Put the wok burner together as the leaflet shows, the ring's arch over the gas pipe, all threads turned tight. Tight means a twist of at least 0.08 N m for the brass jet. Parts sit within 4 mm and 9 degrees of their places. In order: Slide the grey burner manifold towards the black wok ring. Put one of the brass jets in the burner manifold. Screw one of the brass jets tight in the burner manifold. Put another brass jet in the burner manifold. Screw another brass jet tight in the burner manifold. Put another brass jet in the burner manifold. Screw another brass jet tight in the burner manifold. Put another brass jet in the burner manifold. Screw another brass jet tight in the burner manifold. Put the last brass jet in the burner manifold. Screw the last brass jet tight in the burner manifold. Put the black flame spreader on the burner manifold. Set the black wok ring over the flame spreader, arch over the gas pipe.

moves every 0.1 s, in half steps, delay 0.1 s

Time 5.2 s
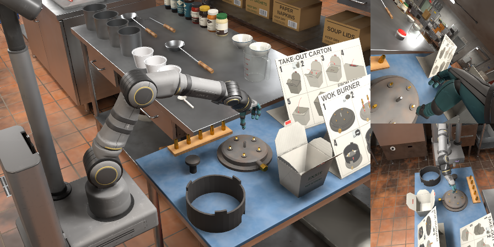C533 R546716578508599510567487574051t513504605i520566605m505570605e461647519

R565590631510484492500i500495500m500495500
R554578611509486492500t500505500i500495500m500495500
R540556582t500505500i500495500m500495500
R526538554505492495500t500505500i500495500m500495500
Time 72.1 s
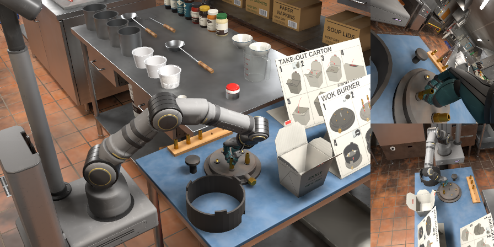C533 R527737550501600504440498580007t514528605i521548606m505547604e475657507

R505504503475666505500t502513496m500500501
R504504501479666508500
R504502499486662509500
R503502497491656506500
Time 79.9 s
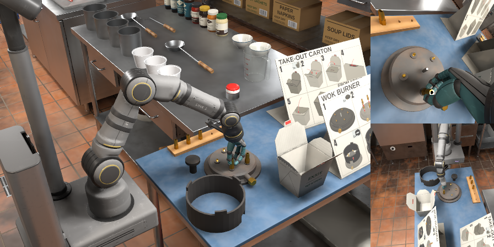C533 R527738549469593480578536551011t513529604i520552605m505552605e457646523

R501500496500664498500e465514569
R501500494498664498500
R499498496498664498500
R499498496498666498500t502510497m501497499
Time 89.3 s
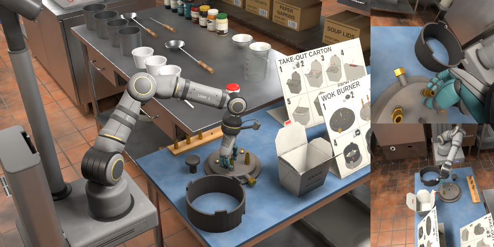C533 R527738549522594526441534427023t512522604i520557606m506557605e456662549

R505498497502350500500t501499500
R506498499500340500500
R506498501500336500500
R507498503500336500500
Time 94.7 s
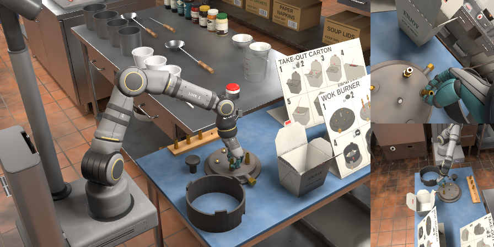C533 R527738549486594532539535415011t512528605i520549606m505552605e450653542

R494500501500662500500
R495500503500642500500
R497500503500618500500t502508497i499496498m500495498
R498500502500580502500t501503499i500499499m500498499
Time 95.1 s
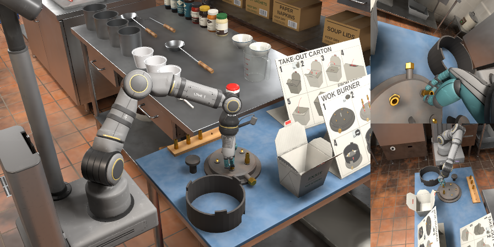C533 R527738549515594531461534414011t512528605i520549606m505553605e454660548

R500500502500546502500t500499500i500501500m500501500
Rt500498500i500501500m500501500
Rt500498500i500502500m500502500
Rt500497500i500502500m500503500
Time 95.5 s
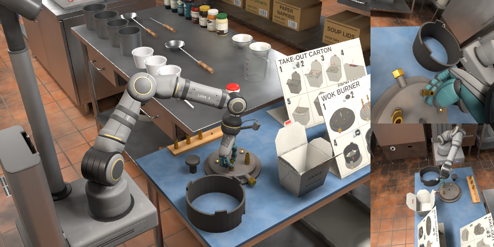C533 R527738549524594524434534433013t511526604i520551606m505554605e456663549

Rt500495500i500507500m500506500
Rt501496500i500508499m500504500
Ri500505499m500501500
R502500498500496500500i500502500
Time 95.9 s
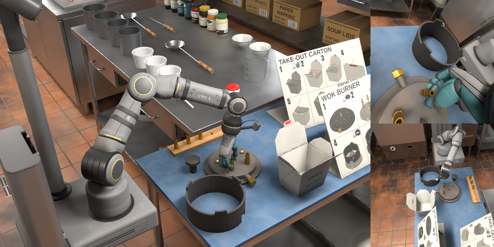C533 R527738549524594524434534433023t511522604i520556606m505559605e456663549

R502500498502474500500
R502500498502446500500i500499500
R503498497502404500500
R506498499502372500500
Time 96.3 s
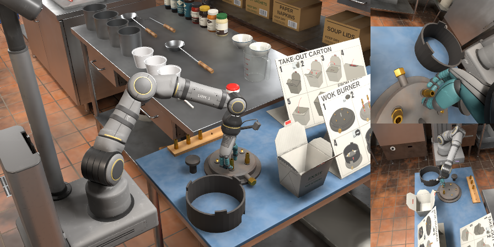C533 R527738549523594525438534430024t512521604i520558606m505558605e456662549

R508498498502350500500
R508498498500340500500
R506498501500338500500
R506500501500336500500
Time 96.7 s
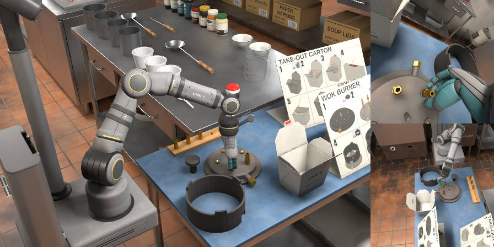C533 R527738549499593536502536407024t512521604i520557605m505558605e452656545

R505500503500336500500
R505500503500336500500
R503498505500336500500
R503498505500336500500
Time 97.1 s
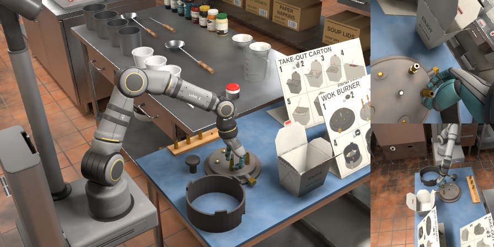C533 R527738549472593523572536441024t512521604i520557605m505558605e451649537

R501496506500336500500
R501498506500336500500
R501496504500336500500
R499498504500334500500
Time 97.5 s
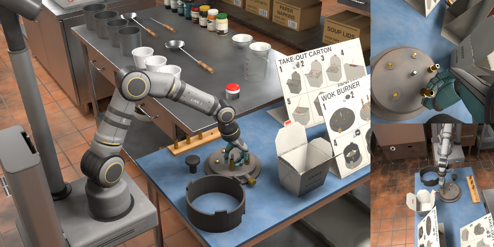C533 R527738549464593493592537516024t512521604i520557605m505558605e455646527

R497498505500334502500e540510467
R495498503500334502500
R495498503500334502500
R494500501500336502500
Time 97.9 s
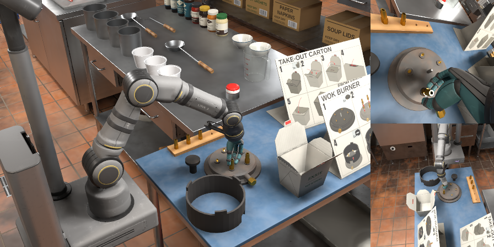C533 R527738549478593469556538574024t512521604i520557605m505558605e460647521

R496500499500336502500
R495500497500336500500
R495500495500336500500
R495498495500338500500
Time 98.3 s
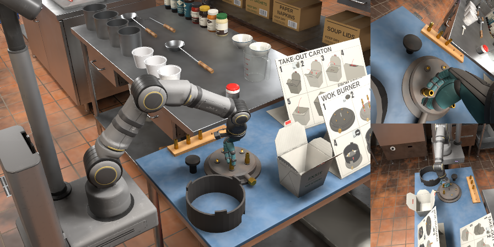C533 R527738549513592464470538587024t512521604i520557605m505558605e466650518

R497498495500356500500
R497498497500382500500t500503500i500498500m500498500
R499500496500420500500t500505500i500496500m500496500
R500500498500454500500m500496500
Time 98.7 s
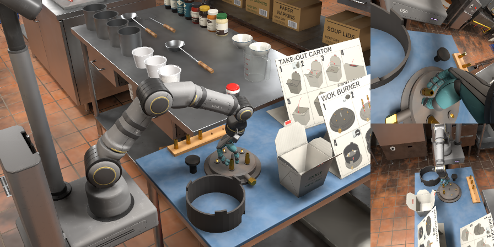C533 R527738549535592484417538540023t512522604i520557605m505557605e470653518

Rt500504500i500496500m500496500
Rt500504500i500496500m500501500
Rt500504500i500496500m500501500
Rt500501500i500499500m500499500
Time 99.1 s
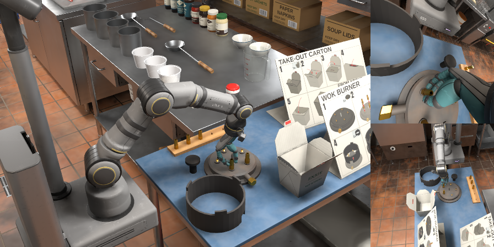C533 R527738549537592491410538522015t512527604i520553605m505555605e470653518

Rt501503499i499499499m500497499
Rt501505498i499498499m500496499
R502500500500504500500t501506498i499497499m500496499
R502500500500526502500t501507498i500496499m500495499
R502500502500556502500
R505500503500596502500
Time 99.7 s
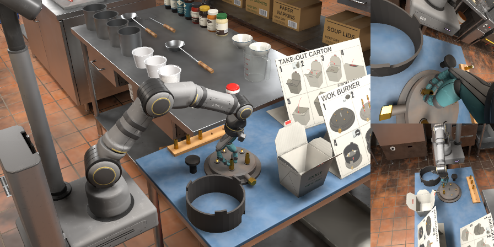C533 R527738549537593490411538525013t513528604i520552605m506555605e470653518

R507500505500628502500t501508498m499494498
R507500505500648502500t501509497i499496499
R509500502500660502500t501510497m499493498
R509500502500664500500
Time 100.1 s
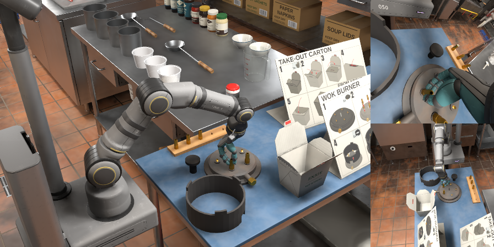C533 R527738549525593473437537569012t513528604i520551605m505554605e469652518

R510500500502664500500e460476515
R510500498502664500500i499496499
R509500496502664500500
R509500494500664500500t500508498m500495498
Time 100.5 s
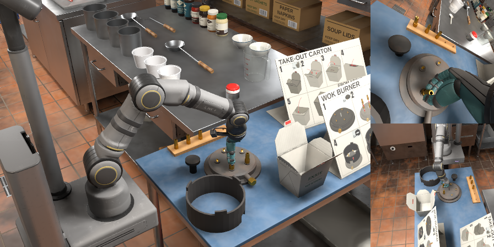C533 R527738549499593463501537593012t513528604i520551605m505554606e464649519

R507500494500664498500t500507498i499497499
R507500492500664498500
R505500493500664498500t500507498
R504500491500666498500
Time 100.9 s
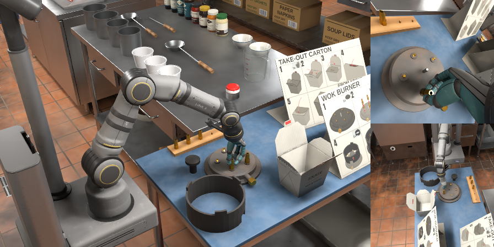C533 R527738549470593480577536552012t513528604i520551605m505554606e457646523

R502500491500666498500
R500500492500666498500t500509497
R498500492500666498500t500510497i499496499m500494498e477528574
R496500493498666498500
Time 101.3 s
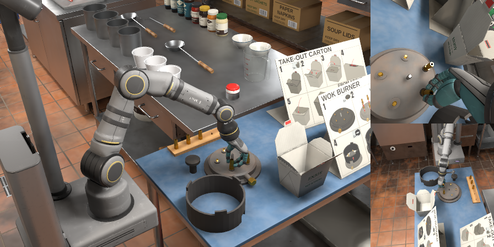C533 R527738549465593510590536474012t513528604i520551605m505554605e452647532

R497500495498666498500
R495500497498664498500
R495500497498664498500
R494500499498664500500
